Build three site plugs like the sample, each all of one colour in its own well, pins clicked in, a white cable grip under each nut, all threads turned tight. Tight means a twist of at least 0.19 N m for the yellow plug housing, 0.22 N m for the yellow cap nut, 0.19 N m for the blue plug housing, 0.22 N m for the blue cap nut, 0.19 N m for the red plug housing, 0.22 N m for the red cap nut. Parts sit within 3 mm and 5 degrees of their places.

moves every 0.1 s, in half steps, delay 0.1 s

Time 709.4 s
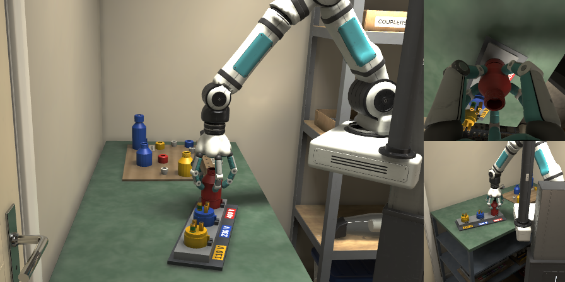C516 R505620562499600500573501432053t500465646i533489646m521528646r480528646l468490646e574482576

R503502500500610500500t500509496i486505495m491490495r508489495l514504495
R503500500500610500500t500509497l513504495
R503500500500610500500i487505495m492491496r507490496
R503502500499610502500t500509497l512504495
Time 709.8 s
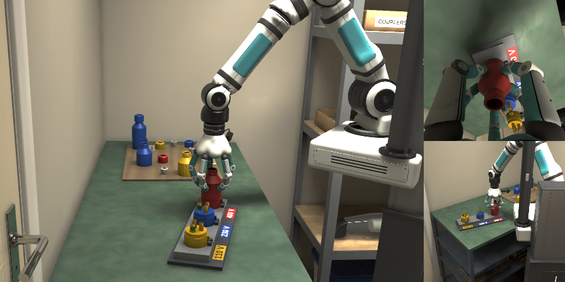C516 R505620562500600500503500400054t500465646i534489646m521528646r480528646l467489646e573482576

R503502500499610502500r507491496
R503500500500610500500
R501500498500610500500
R501502498499610502500
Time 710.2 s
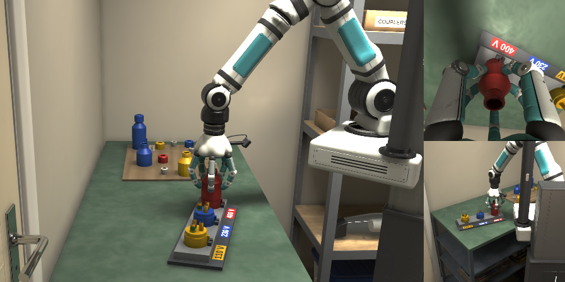C516 R505620562500600501431500428054t500465646i533489646m521528646r480528646l467489646e573482576

R502502501499610502500
R502502501500610500500i488504496l512504496
R502500501500610500500
R502500501499610502500
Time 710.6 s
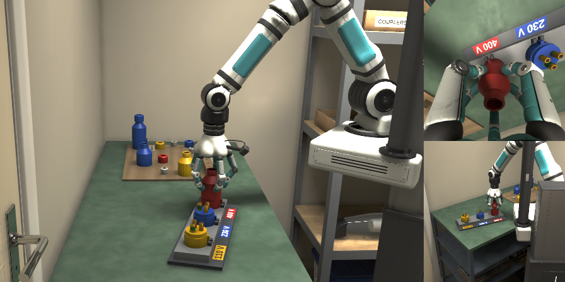C516 R505620562500600501400500499054t500465646i533489646m520528646r479528646l467489646e573483576

R502502501499610502500
R502500501500610500500
R503500500500610500500
R503502500499610502500
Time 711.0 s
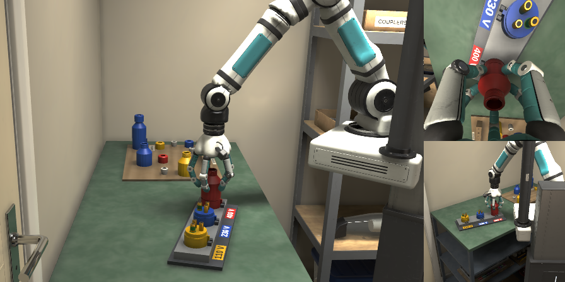C516 R505620562500600501430500571054t500465646i533489646m520528646r479528646l467489646e573483576

R502500501499608502500
R502500501500608500500
R502502501500610500500t500508497m493491496
R503500500500610500500
